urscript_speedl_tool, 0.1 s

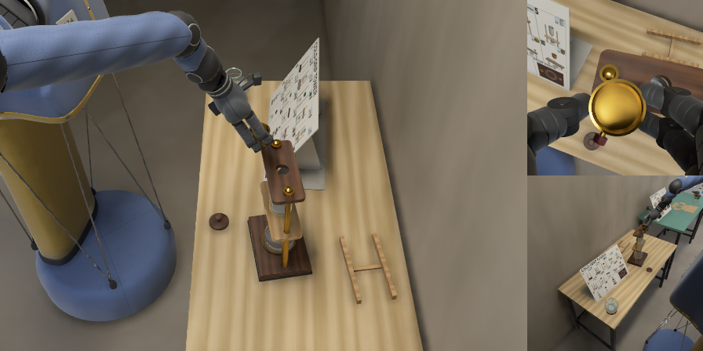R -7 1007 1015, 44 88 15, 31 1 -95, 41, tips 0 -32 176, 15 31 178, -15 32 178. Base. Camera 1421, 0 75 66, 100 -1 0

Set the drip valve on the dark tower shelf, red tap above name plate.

speedl(in_tool([-0.044, 0.211, 0.012, 0.38, 0.00, -0.68]), a=5)
rq_move(211)
set_thumb([0.000, 0.000, 0.000])
set_index([0.000, 0.000, 0.000])
set_middle([0.000, 0.000, 0.000])
set_base([0.000, 0.000, 0.00])
